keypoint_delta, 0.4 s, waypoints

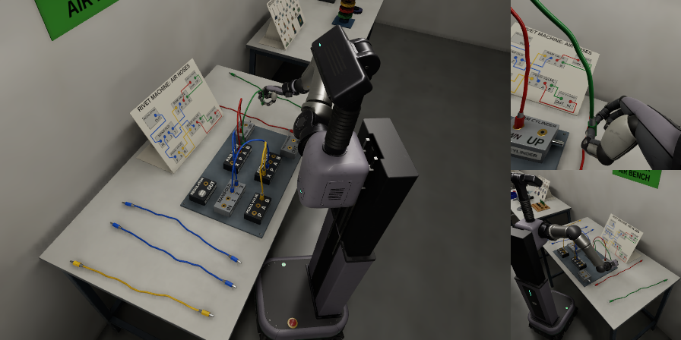R 69 995 1260, -55 80 -25, -72 -29 63, 3, tips 16 27 91, 15 48 92, 5 38 53, -8 36 46. Base. Camera 1118, 3 76 65, 100 -4 0

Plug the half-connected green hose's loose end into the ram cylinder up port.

R456523470462449460474459460t501518488i503484489m500500500r500501500 B500500500
